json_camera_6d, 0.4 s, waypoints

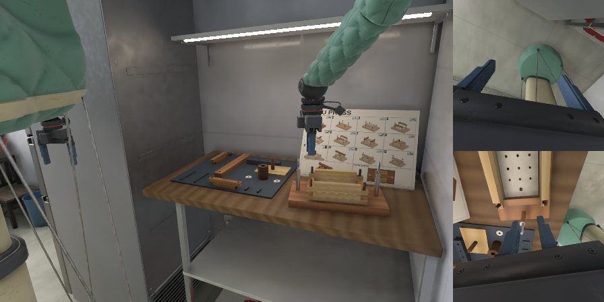R 278 -3 949, 5 96 29, -15 29 -95, 30. L -604 38 1043, 5 96 28, 96 3 -27, 110. Base. Camera 1265, -5 -96 -28
{"right": {"position": [0.278, -0.003, 0.949], "rotation": [0.988, -0.002, -0.152, -0.145, 0.290, -0.946], "gripper": 0.030}, "left": {"position": [-0.604, 0.038, 1.043], "rotation": [0.262, -0.286, 0.922, 0.964, 0.027, -0.266], "gripper": 0.110}, "base": [0.000, 0.000, 0.000]}

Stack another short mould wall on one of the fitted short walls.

{"right": {"position": [0.195, -0.004, 1.072], "rotation": [0.984, -0.091, 0.153, 0.172, 0.274, -0.946], "gripper": 0.030}, "left": {"position": [-0.604, 0.038, 1.043], "rotation": [0.262, -0.286, 0.922, 0.964, 0.026, -0.266], "gripper": 0.110}, "base": [0.000, 0.000, 0.000]}
